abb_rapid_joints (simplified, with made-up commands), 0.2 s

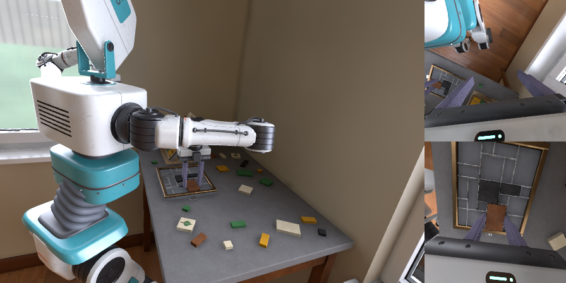R joints 88 51 -101 128 -99 81 24, 343 -184 32, 0 0 -100, 81 -59 0, 52. L joints 125 64 -84 134 128 -105 75, 260 239 272, 0 0 -100, 0 100 0, 128. Torso joints 346. Base. Camera -354 -678 548, 81 48 -35, 54 -84 9
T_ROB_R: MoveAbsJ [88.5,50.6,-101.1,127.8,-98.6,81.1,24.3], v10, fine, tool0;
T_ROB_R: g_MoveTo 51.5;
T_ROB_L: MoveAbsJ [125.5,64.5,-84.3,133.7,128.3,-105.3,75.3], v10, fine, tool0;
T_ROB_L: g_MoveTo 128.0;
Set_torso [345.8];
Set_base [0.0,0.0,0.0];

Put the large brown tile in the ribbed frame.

T_ROB_R: MoveAbsJ [88.4,50.7,-101.1,127.8,-98.6,81.0,24.2], v10, fine, tool0;
T_ROB_R: g_MoveTo 66.8;
